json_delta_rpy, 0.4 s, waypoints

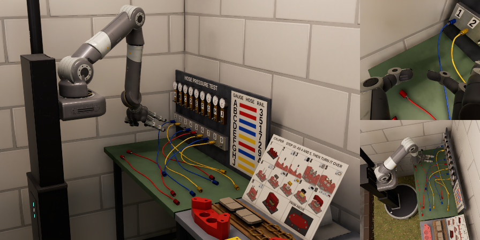R 501 325 147, 43 56 -71, 79 -62 0, 28, tips 0 -27 158, 30 122 159, 0 25 160, -30 125 156. Base. Camera -509 -1946 830, 47 85 -26, 88 -48 -1

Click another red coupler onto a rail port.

{"arm": {"position": {"x": -83.0, "y": -49.8, "z": -98.6}, "rotation": {"roll": -3.8, "pitch": -4.9, "yaw": 26.9}, "thumb": {"thumb_x": 0.0, "thumb_y": 0.1, "thumb_z": 0.0}, "index": {"index_x": 0.0, "index_y": 3.5, "index_z": -3.4}, "middle": {"middle_x": 0.0, "middle_y": 0.2, "middle_z": 0.1}, "ring": {"ring_x": 0.0, "ring_y": -0.1, "ring_z": 0.1}}, "base": {"forward": 0.2, "left": 0.0, "turn_left": 0.0}}
